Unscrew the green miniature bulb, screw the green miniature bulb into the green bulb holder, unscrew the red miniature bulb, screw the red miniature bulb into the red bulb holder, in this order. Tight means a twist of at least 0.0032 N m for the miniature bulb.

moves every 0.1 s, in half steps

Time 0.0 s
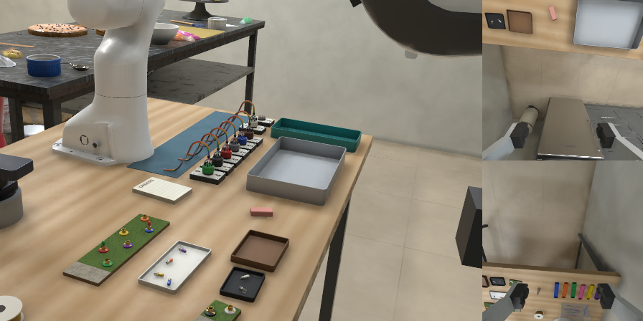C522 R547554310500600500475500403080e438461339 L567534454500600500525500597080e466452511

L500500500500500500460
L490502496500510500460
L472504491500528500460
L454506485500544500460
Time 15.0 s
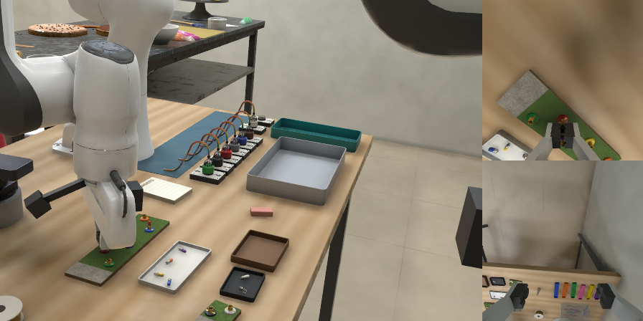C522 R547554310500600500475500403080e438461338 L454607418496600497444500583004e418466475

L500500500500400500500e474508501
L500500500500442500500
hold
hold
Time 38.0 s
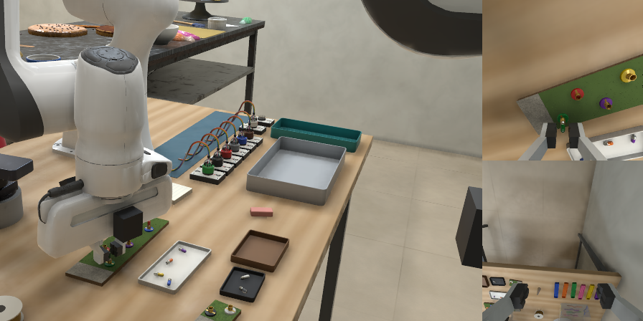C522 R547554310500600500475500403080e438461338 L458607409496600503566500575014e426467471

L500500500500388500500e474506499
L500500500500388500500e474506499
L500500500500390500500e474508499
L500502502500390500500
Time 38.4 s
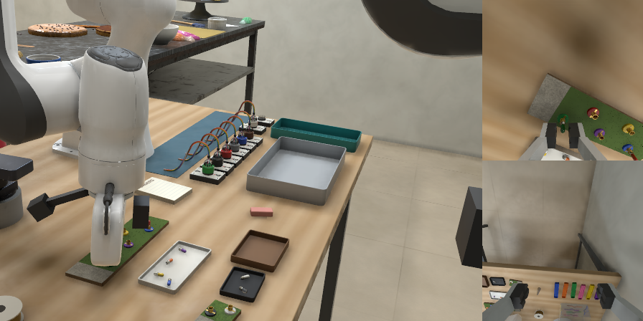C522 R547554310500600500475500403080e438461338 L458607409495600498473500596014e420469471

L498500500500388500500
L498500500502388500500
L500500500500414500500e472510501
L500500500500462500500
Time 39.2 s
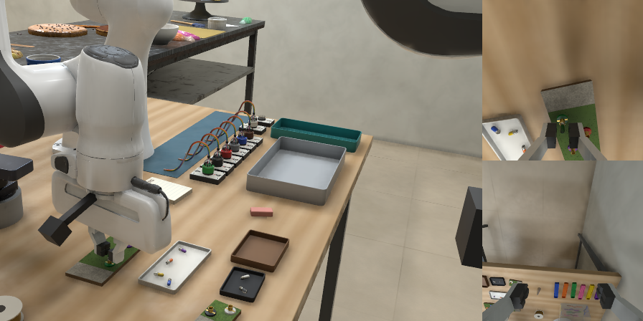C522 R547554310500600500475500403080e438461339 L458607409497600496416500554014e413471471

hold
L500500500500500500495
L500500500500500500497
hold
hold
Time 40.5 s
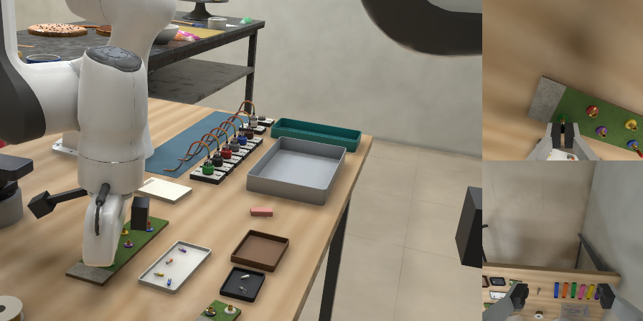C522 R547554310500600500475500403080e438461339 L458607409495600500493500600004e420469471

L500500500500612500500e524494498
L500500500500612500500e524494500
L500502500500612500500e524494500
L500500500500612500500e524494500
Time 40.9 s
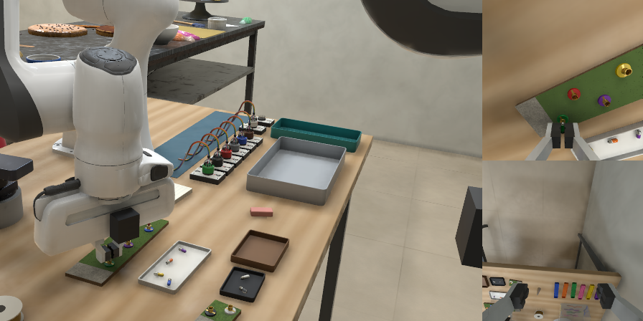C522 R547554310500600500475500403080e438461339 L458607409497600504580500560004e426467471

L500500500500612500500e522494502
L500502500500612500500e522496502
L500500500498612500500e524494502
L500500500500612500500e524494502
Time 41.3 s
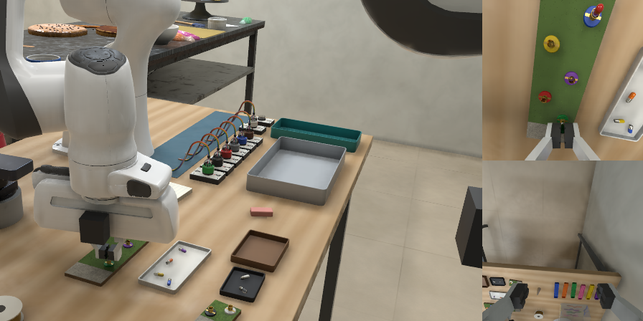C522 R547554310500600500475500403080e438461339 L458607409502600505597500476004e431466472

L502500500500610500500e526496503
L502500500500610502500e528496503
L500500500500612502500
L500500500500612500500
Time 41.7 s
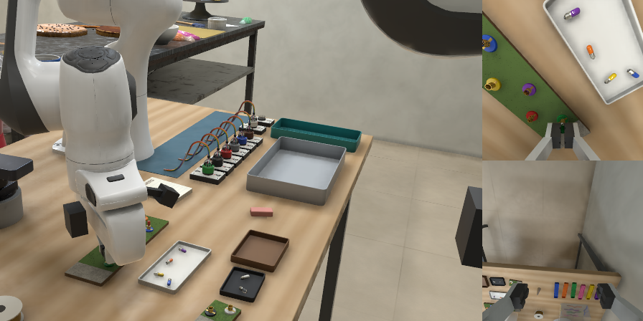C522 R547554310500600500475500403080e438461339 L458607409505600502543500410004e437465472

L500500500500612500500
L500500500500612502500
L500500500500612502500e534498505
L502500500500612502500
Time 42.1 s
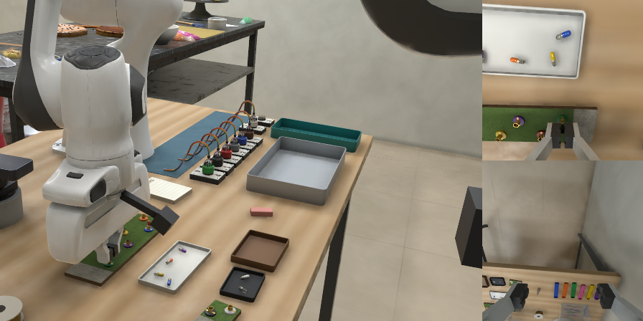C522 R547554310500600500475500403080e438461339 L458607409505600498457500410004e444464474

L500502500500612500500
L500500500500610500500
L500500502500612502500
L502502502500612502500e546504509
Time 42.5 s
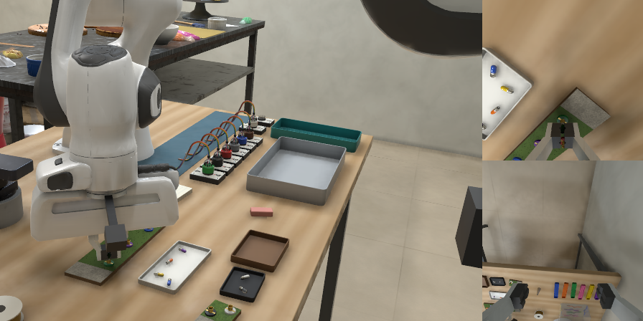C522 R547554310500600500475500403080e438461339 L458607409502600495403501476004e454464475

L502502500500584502500e534504507
L500500500500538502500
hold
hold
hold
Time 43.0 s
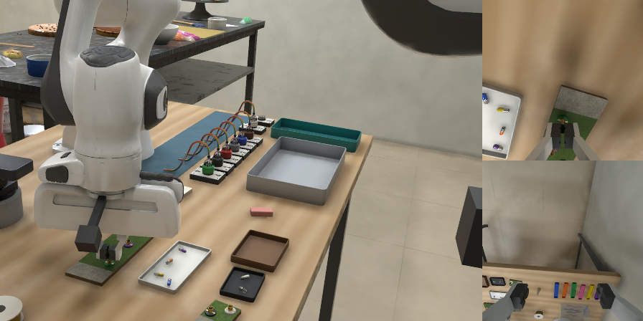C522 R547554310500600500475500403080e438461339 L458607409499600495400500503004e458465476

L500500500500500498510
hold
hold
hold
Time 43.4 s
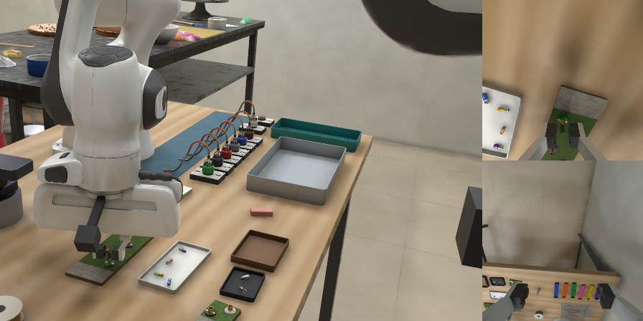C522 R547554310500600500475500403080e438461339 L458607409500600495400500503014e458465476

L500500500502474502500
L500500500502426502500
L500500500500396500500
L500500500500388498500e450496489
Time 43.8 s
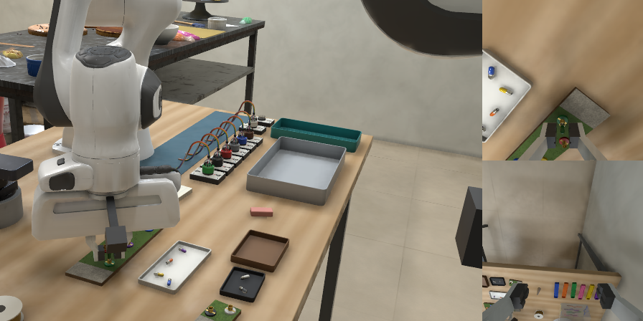C522 R547554310500600500475500403080e438461339 L458607409501600496410499457014e454465475

L500500500500386498500e448498491
L498498500500386498500e454498493
L500500500500388498500e458500493
L500500500500388500500e460502493
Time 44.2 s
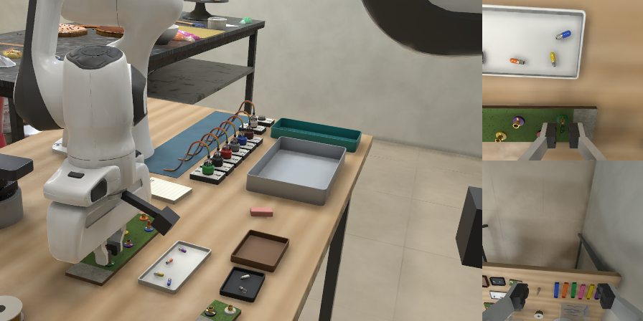C522 R547554310500600500475500403080e438461338 L458607409504600499477500403014e444464473

L498500500500388500500
L498500500500388498500
L500500500500388498500
L500500500500388498500
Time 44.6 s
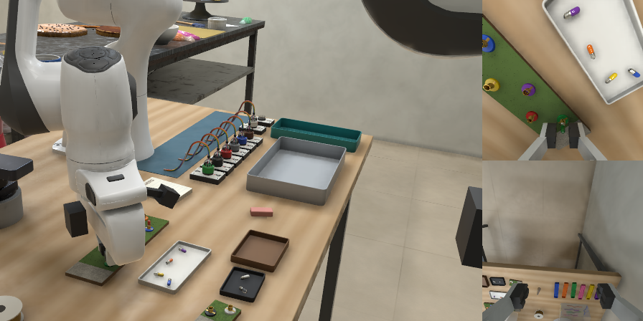C522 R547554310500600500475500403080e438461338 L458607409504600502561500421014e437465472

L500500500502388500500
L500500500500388500500e470506495
L500500500500388500500e468506495
L498500500500390500500e472506497
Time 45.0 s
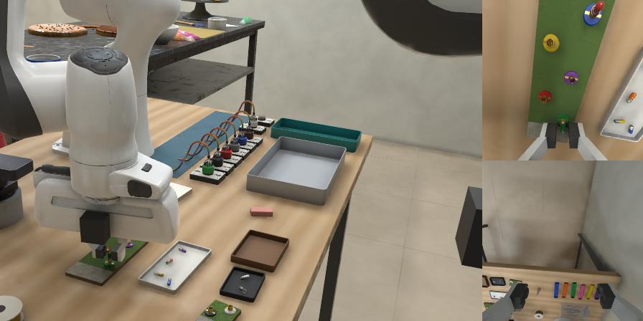C522 R547554310500600500475500403080e438461338 L458607409500600505600500497014e431466472

L502500500500388500500e476506498
L500500500502388500500
L500500500502388500500
L498500500500388500500
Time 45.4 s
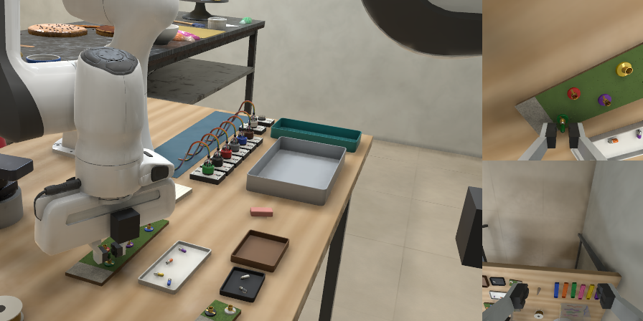C522 R547554310500600500475500403080e438461338 L458607409496600503566500575014e426467471

L500500500500388500500e472508499
L500500500502388500500
L500500500502390500500
L500500500500390500500
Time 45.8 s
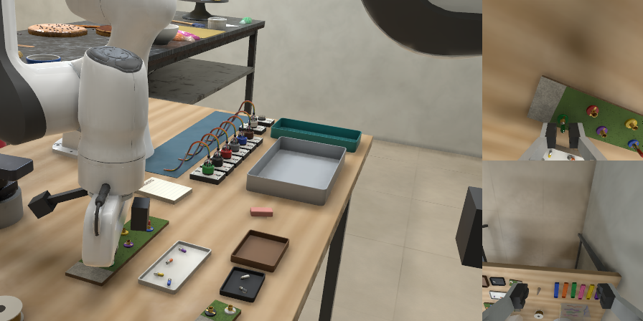C522 R547554310500600500475500403080e438461338 L458607409495600500484500599014e420469471

L500500500500388500500e468510501
L500502500500388500500e462514501
L500500500500414500500
L500500500500460500500
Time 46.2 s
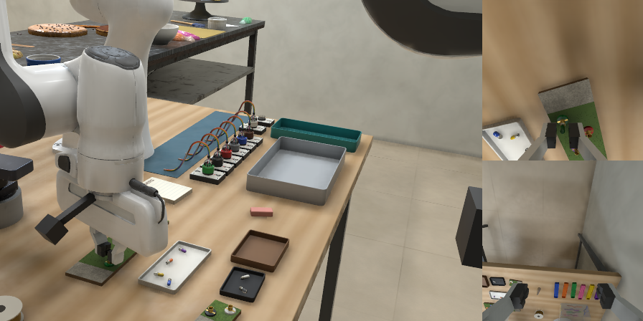C522 R547554310500600500475500403080e438461338 L458607409497600496421500561014e413471471

hold
hold
hold
L500498500500502500495
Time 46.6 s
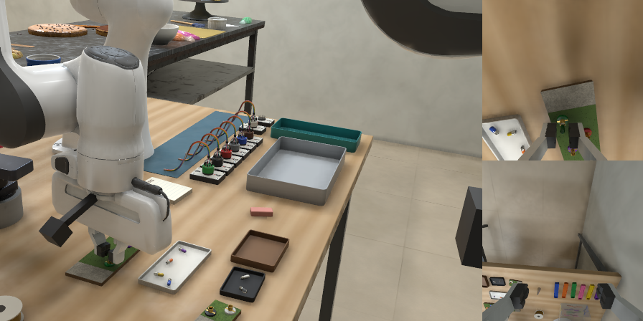C522 R547554310500600500475500403080e438461339 L458607409497600496416500554014e413471471

hold
L500500500500500500495
L500502500500500500497
hold
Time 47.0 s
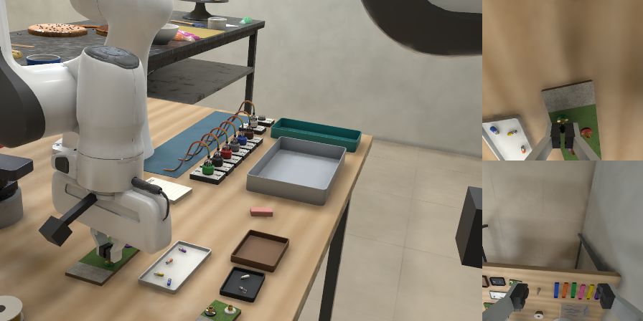C522 R547554310500600500475500403080e438461339 L458607409497600496416500554004e413471471

L500500500500500498497
hold
hold
L500500500500526500504
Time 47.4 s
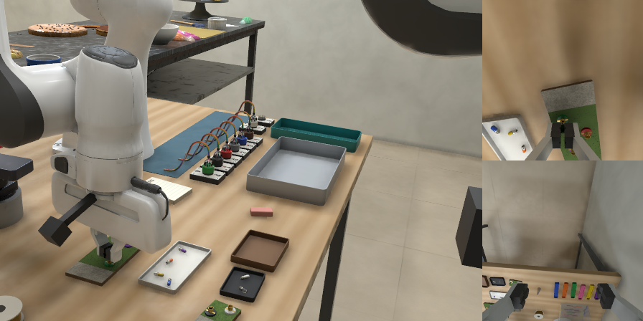C522 R547554310500600500475500403080e438461339 L458607409498600496416500554004e413471471

L500502500500574500500
L500502500500604500500e528492497
L500502500502612500500e526492497
L500502500502612500500e528494497
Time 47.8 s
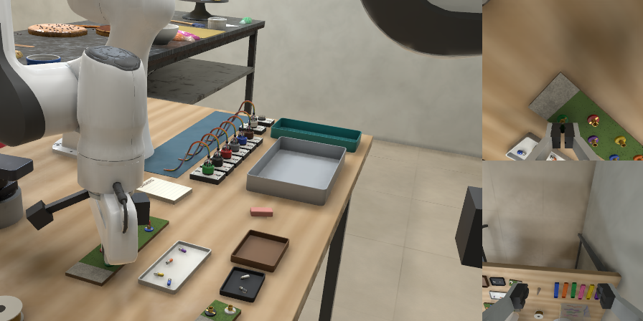C522 R547554310500600500475500403080e438461339 L458607409496600499472500596004e418469471

L500502500500612502500e526494499
L500502500500612502500
L500502500500612500500
L500502500500612500500
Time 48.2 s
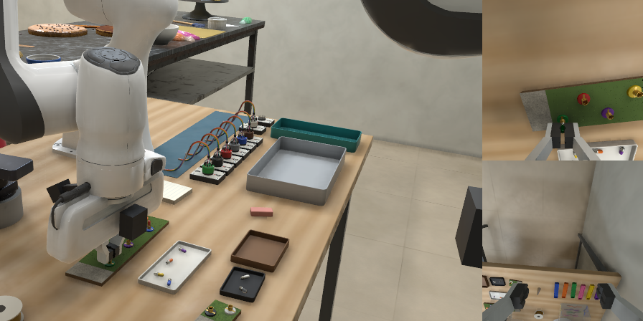C522 R547554310500600500475500403080e438461339 L458607409496600503556500583004e425468471

L500502498500612500500
L498502498498612500500e518496500
L498502500498612500500
L500502500500612500500
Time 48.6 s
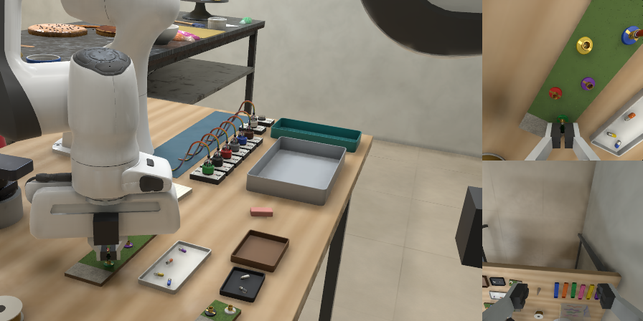C522 R547554310500600500475500403080e438461339 L458607409499600504598500520004e430466471

L500502500500612500500
L500502500500612500500
L500502502500612500500e522496502
L500502502500612500500e522496502
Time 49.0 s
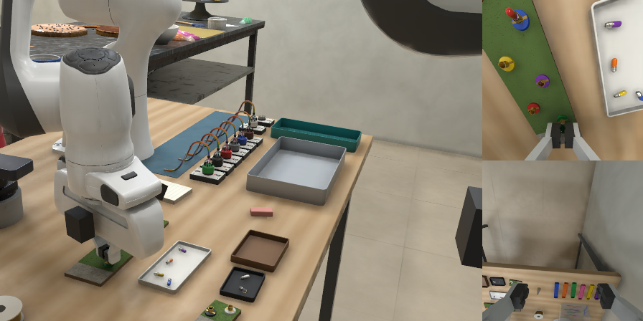C522 R547554310500600500475500403080e438461339 L458607409504600503570500429004e435465472

L500502500500612500500e528496503
L500502500500612502500e532496505
L500502500500612502500
L500502502500612500500
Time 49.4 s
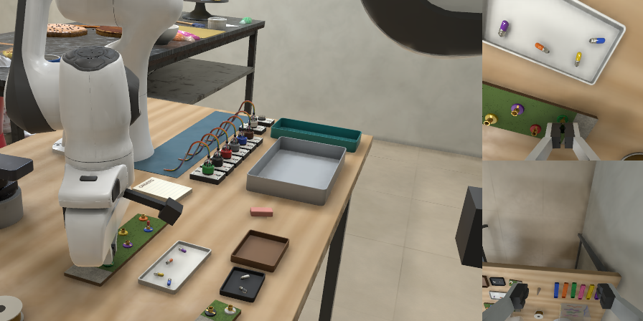C522 R547554310500600500475500403080e438461339 L458607409505600499489500401004e442465473

L500502502500612500500
L500502502500612500500
L500502500500612502500
L502502500502612502500e544502507
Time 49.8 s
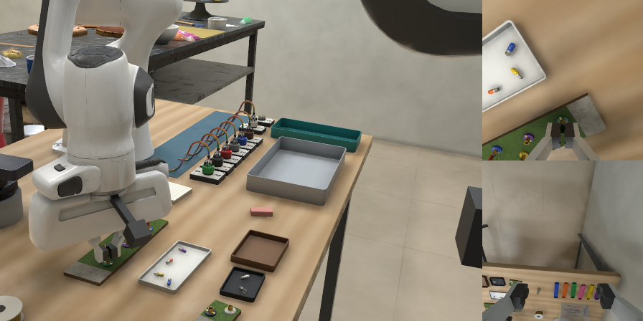C522 R547554310500600500475500403080e438461339 L458607409503600496416500445004e451464475

L502502500502612500500
L502502502500586500500
L502502502500538502500
hold
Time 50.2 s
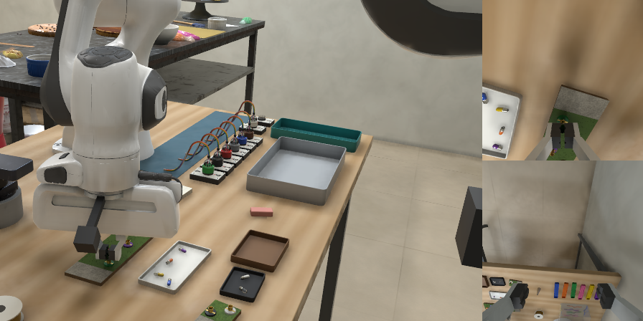C522 R547554310500600500475500403080e438461339 L458607409500600495400500504004e458465476

hold
L500502500500500500510
hold
hold
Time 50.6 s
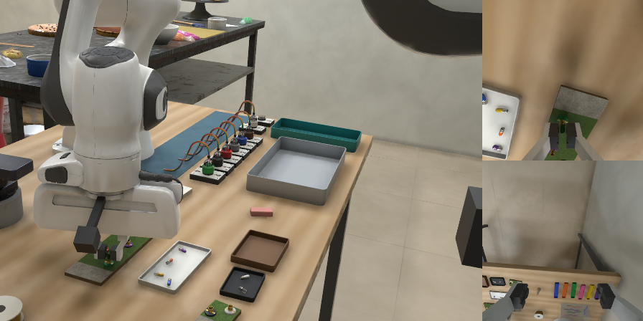C522 R547554310500600500475500403080e438461339 L458607409499600495400500504014e458465476

hold
L500498500500490500500
L500498500500452500500
L500498498500412500500
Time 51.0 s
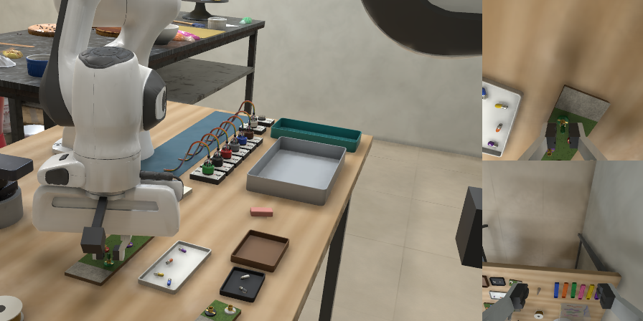C522 R547554310500600500475500403080e438461339 L458607409500600495401499488014e457465476

L500500500500394498500e452496489
L500500500500392498500e450496491
L498500500500394500500e454498493
L500498500500394500500
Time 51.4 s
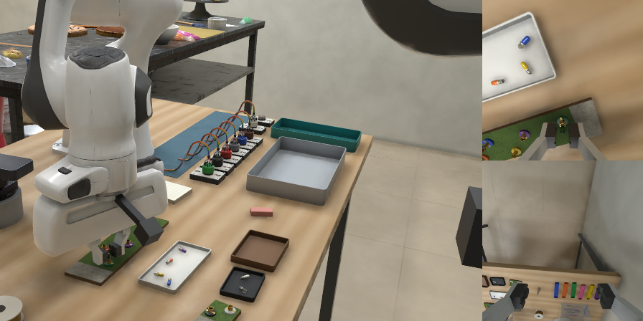C522 R547554310500600500475500403080e438461338 L458607409503600497442499418014e447464474

L498500500500394498500
L500500500500394498500
L500500500502394500500
L500500500500394500500
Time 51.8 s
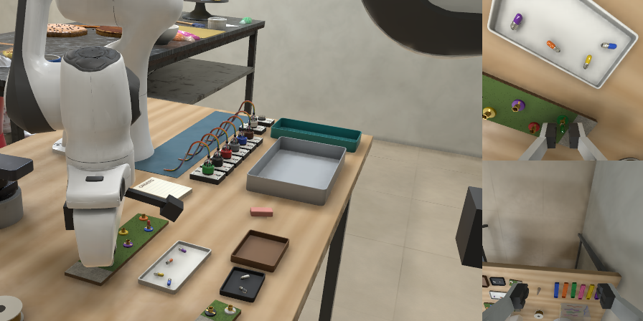C522 R547554310500600500475500403080e438461338 L458607409504600501522500402014e440465473

L498500500500394498500e464504495
L500500500500394500500e462506495
L500498498500394500500
L500500500502394500500
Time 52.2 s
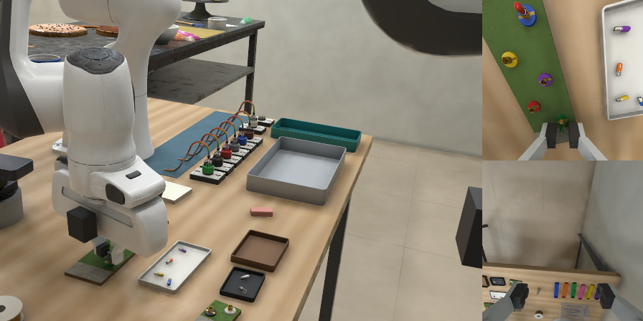C522 R547554310500600500475500403080e438461338 L458607409502600504587500451014e433466472

L498500500502394500500
L500500502500394498500
L500500500500394498500e472506497
L500500500500394500500e472508497
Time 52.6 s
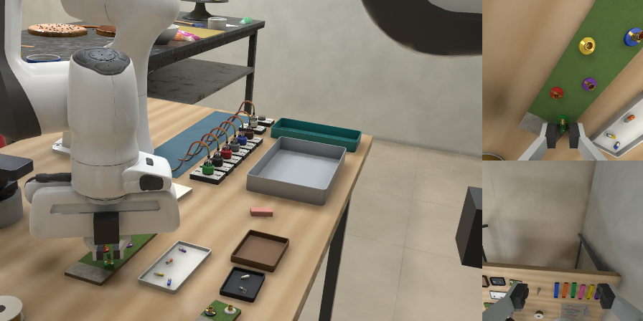C522 R547554310500600500475500403080e438461338 L458607409499600504595500532014e428467471

L500500498500394500500
L500500500500394500500
L500500500502394500500
L500500500502394500500e474508499
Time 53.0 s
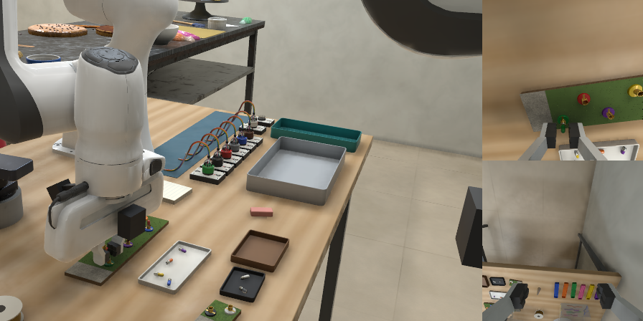C522 R547554310500600500475500403080e438461339 L458607409496600502539500592014e423468471

L500500500500394500500e472508499
L500502500500402500500e474508499
L500500500500442500500
L500500500500482500500
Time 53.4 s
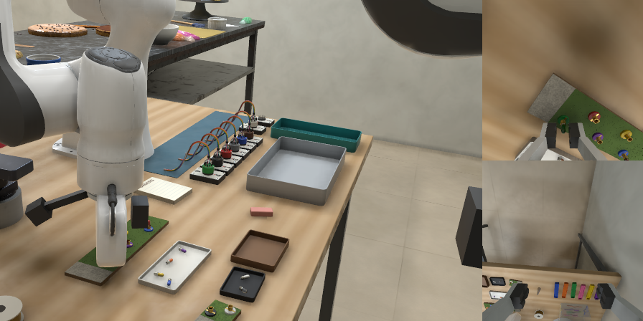C522 R547554310500600500475500403080e438461338 L458607409495600499473500596014e418469471

hold
hold
L500500500500502500495
hold
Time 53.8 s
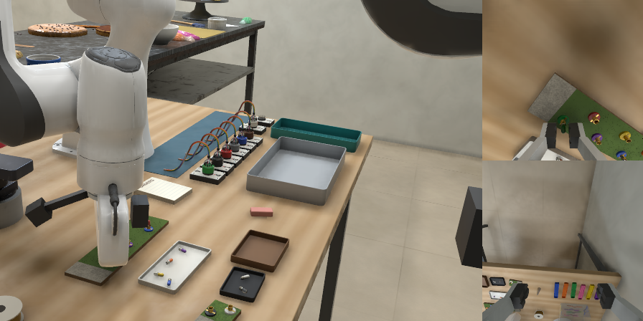C522 R547554310500600500475500403080e438461339 L458607409495600499472500596014e418469471

L500500500500502500495
L500500500500500500497
L500500500500500500500
L500500500500500500497
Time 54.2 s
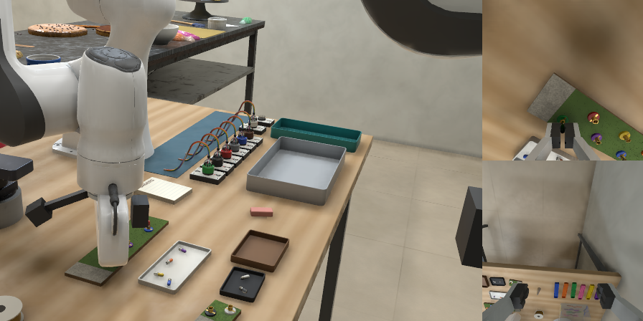C522 R547554310500600500475500403080e438461339 L458607409495600499472500596005e418469471

hold
hold
L500500502500508500504
L500500502500546500500
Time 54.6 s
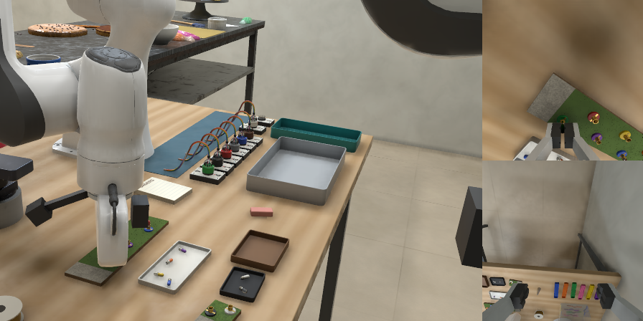C522 R547554310500600500475500403080e438461339 L458607409495600499475500597004e419469471

L498500502500586500500
L500500500500604500500e520494500
L500500500500606500500e518496500
L500500500500606500500e520494500
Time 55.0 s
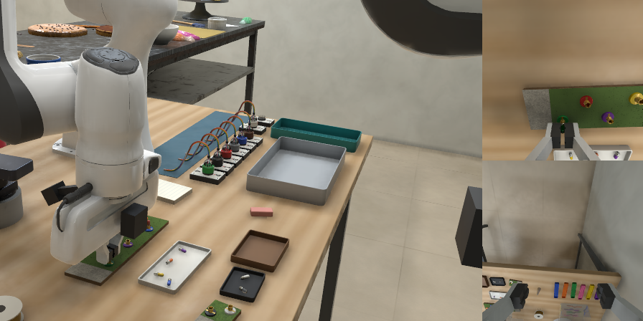C522 R547554310500600500475500403080e438461339 L458607409496600502547500588004e423468471

L500500500500604500500
L500500500500604500500
L500500500500604500500
L500500500500604500500
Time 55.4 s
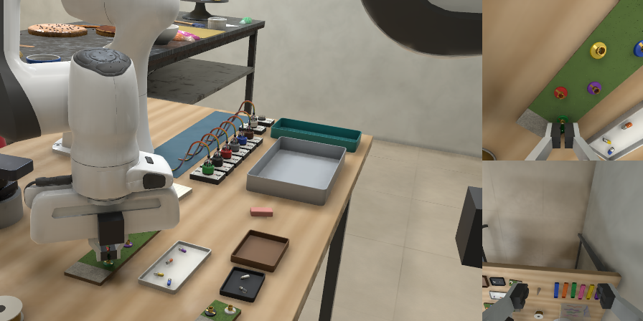C522 R547554310500600500475500403080e438461339 L458607409499600505597500525004e429467471

L500500500500606500500e518496502
L500500500500606502500e518496502
L502500500500604502500e522496502
L502500500498604500500
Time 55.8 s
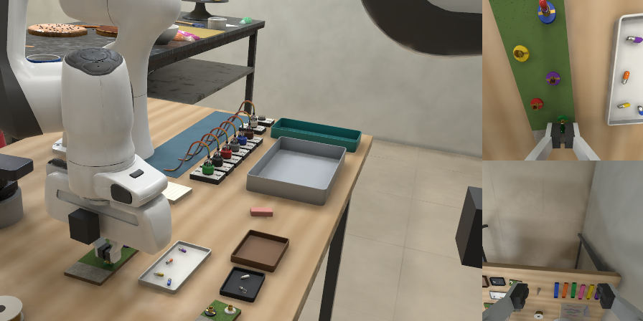C522 R547554310500600500475500403080e438461339 L458607409502600505584500445004e433466472

L500500500498604500500
L500500500500604500500
L500500500500604500500
L500500500500606502500
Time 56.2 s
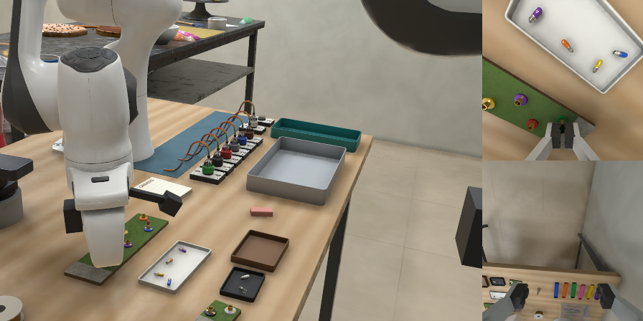C522 R547554310500600500475500403080e438461339 L458607409505600501516500401004e440465473

L500500500500606502500e530498505
L502500500500604500500
L500500500500604500500
L500500500500604500500
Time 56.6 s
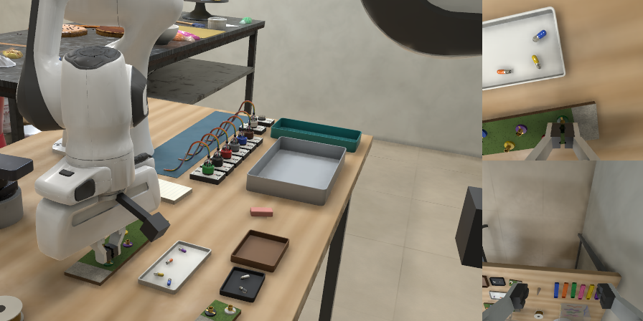C522 R547554310500600500475500403080e438461339 L458607409504600497438500421004e447464474

L500500500500602502500
L500500500502586502500
L502500500500566502500
L500502500500540500500e512502502
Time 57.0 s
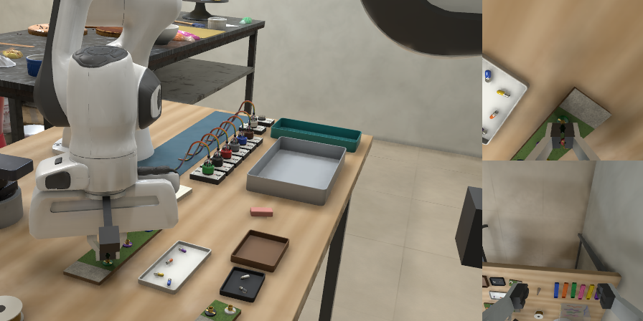C522 R547554310500600500475500403080e438461339 L458607409501600495403500478004e455465475

L502504500500520500500e502502498
L498502500500524500500
L500502500500534500500
L500502500500526500500
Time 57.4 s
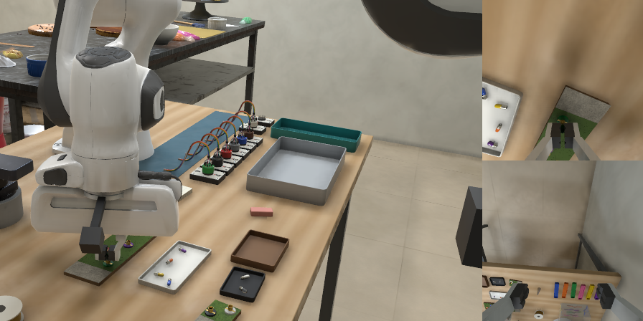C522 R547554310500600500475500403080e438461339 L458607409500600495400500500004e457465476

hold
hold
L500502502502500500514
hold
